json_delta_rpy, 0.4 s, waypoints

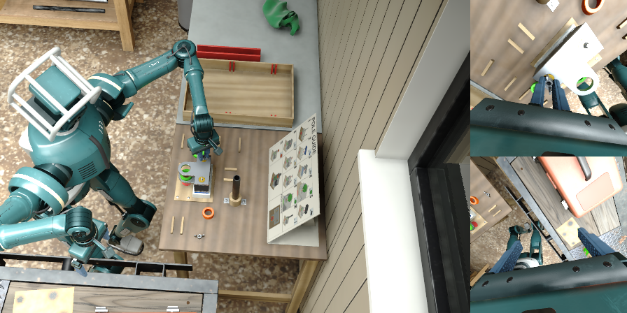R 342 -338 411, 0 0 -100, 0 -100 0, 110. L 403 252 130, 0 0 -100, -63 -78 0, 15. Base. Camera 895 -753 1871, -19 51 -84, 92 39 4

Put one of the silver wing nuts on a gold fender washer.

{"right": {"position": {"x": -0.1, "y": 0.0, "z": -0.2}}, "left": {"grip": 0.33}, "base": {"forward": 0.0, "left": 0.1, "turn_left": 0.0}}
